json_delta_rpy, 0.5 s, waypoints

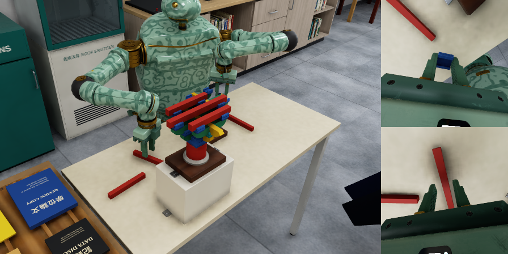R 562 -302 848, -1 0 -100, -61 79 1, 34. L 369 101 903, 0 0 -100, -60 -80 0, 29. Base. Camera 1509 -569 1642, -74 34 -57, 40 92 3

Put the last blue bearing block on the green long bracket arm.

{"right": {"position": {"x": 0.0, "y": -0.1, "z": 0.1}}, "left": {"position": {"x": 42.0, "y": -24.6, "z": 81.1}, "rotation": {"roll": 0.1, "pitch": 0.3, "yaw": 32.0}, "grip": 0.01}, "base": {"forward": -0.1, "left": 0.1, "turn_left": 0.0}}
